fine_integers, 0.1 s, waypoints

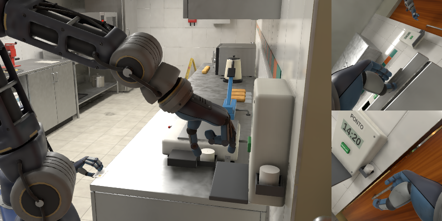R 461 -360 384, 20 3 -98, 79 -60 14, 31, tips 13 10 104, 13 69 106, 5 37 62, -8 34 55. L 501 417 2, 65 -66 -38, -27 27 -93, 18, tips 13 -24 105, 17 -55 106, 4 -54 105, -10 -55 102. Camera 86 -808 625, 50 82 -28, 85 -52 -1
46105,-35987,38424,27394,13716,2895,3069,1284,965,10448,1281,6899,10551,514,3690,6214,-837,3412,5530,50133,41747,165,-8768,21312,-14327,1797,1250,-2412,10475,1725,-5501,10588,357,-5436,10470,-1036,-5524,10218

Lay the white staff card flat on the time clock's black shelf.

46132,-36035,38369,27400,13707,2893,3104,1279,977,10449,1284,6918,10552,515,3691,6226,-839,3411,5540,50139,41801,215,-8792,21330,-14259,1794,1246,-2352,10424,1751,-5426,10535,357,-5441,10467,-1038,-5519,10221
